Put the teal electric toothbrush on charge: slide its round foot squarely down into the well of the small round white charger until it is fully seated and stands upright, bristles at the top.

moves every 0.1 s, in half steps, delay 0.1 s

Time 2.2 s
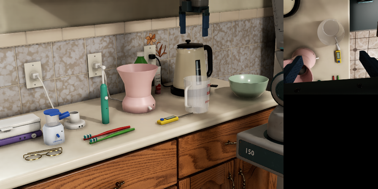C516 R545543616500600500557500418110e602480548

hold
R491504495507492498500
R476508485516478497500
R459514471520470497500
R448518462523468495500
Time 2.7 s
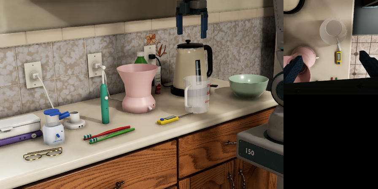C516 R541545613501600509568506427110e603480546

R440520460523468495500
R439520457525468496500
R439520457525468496500
R439520457523468495500
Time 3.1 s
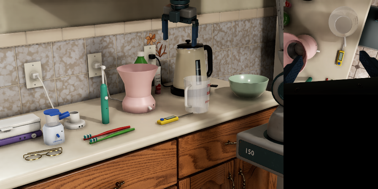C516 R528549604500596527583515447110e603479543

R436520458523468495500
R437520456523468495500
R437520456523468495500
R437520456523468495500
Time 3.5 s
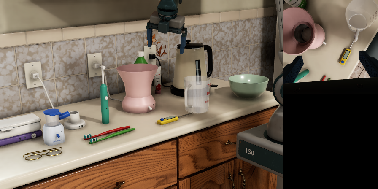C516 R515553594495590542594519471110e599480542

R436520458523468495500
R434520458523468495500
R434522459523468495500
R433522461522468497500
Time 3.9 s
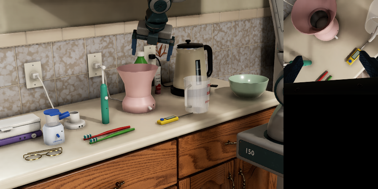C516 R501558585486582555598518497110e592481542

R433524461522466497500
R432526463525466496500
R431528467525468496500
R428528470523468495500e447518507
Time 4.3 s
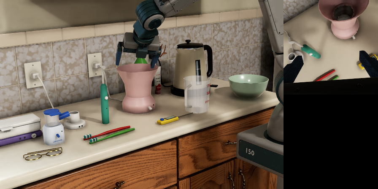C516 R487563577474572564596514523110e582484542

R429530479523468495500
R429536490523468495500
R436536501522468497500
R451530512522468497500
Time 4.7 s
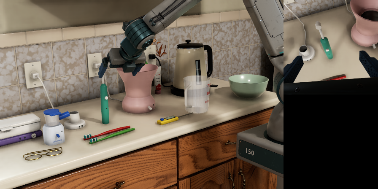C516 R472570574461563567588505547110e570489543

R473518516518476498500
R490508509509488499500
hold
hold
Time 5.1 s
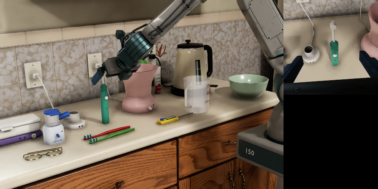C516 R468573576454558568582500557110e568490543

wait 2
R495518520500500500488
R488540540500500500475
R475556557
R470556561500500500488
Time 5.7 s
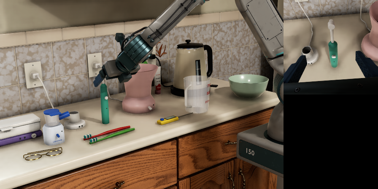C516 R466578582454558568583500557085e563493546

R470550555
R471542547500500500488
R477530534
R486518522
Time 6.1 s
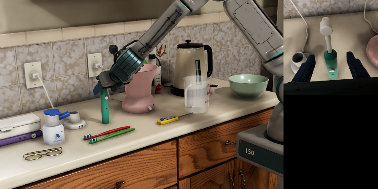C516 R460589593454558568583499556061e554500550

R494506511
R499502504
hold
R500500500500500500460
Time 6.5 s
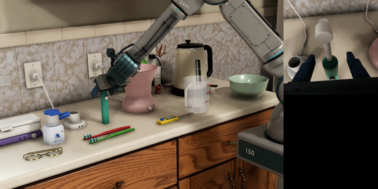C516 R458590595454558568583500556061e553500551

R501500498500500500460
R501500498500500500460
hold
hold
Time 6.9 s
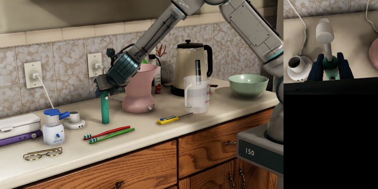C516 R458590595454558568583499556024e553500551

hold
R498484499
R498464499e520486505
R500442500
R496432501
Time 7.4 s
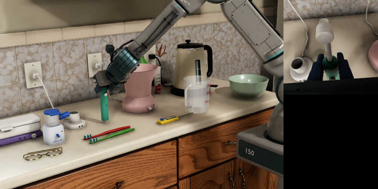C516 R458584595454558568583499556024e556498551

R474432495
R451440493
R431462490
R417484488501498503500
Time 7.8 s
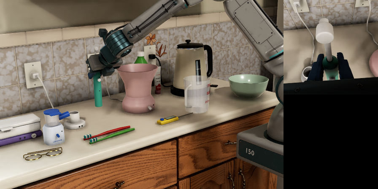C516 R449572593454558567583499556024e555499551

R420498486
R429502490
R446504491
R458510492
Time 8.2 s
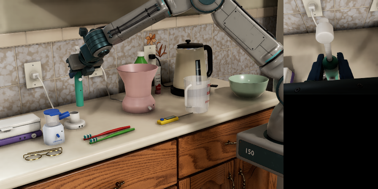C516 R434572591454558567582500557024e544508551

R474514495
R488514498
R496508501500500500500
hold
